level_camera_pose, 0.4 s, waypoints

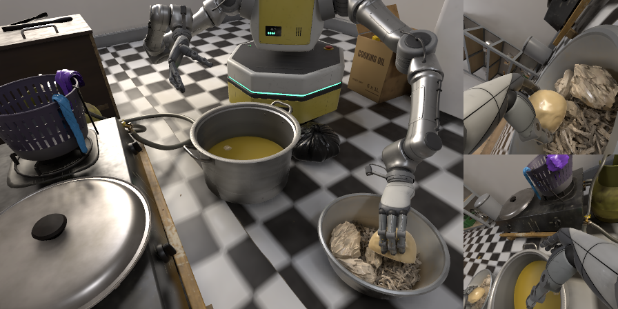R -141 376 919, 65 50 -57, -76 41 -51, 104, tips 9 -10 133, 25 112 135, 7 113 135, -11 113 131. L 378 655 455, 7 85 -52, 59 39 71, 82, tips 11 -4 134, 26 -103 136, 6 -102 136, -11 -97 131. Camera 742, -3 61 79, 100 5 0
R465594480565550443424541449104t500500500i500500500m500500500r500500500 L595664364507585448559539571082t500500500i500500500m500500500r500500500

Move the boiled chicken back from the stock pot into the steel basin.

L594668364507585447558539571067t503466497i498520501m500511500r500503500
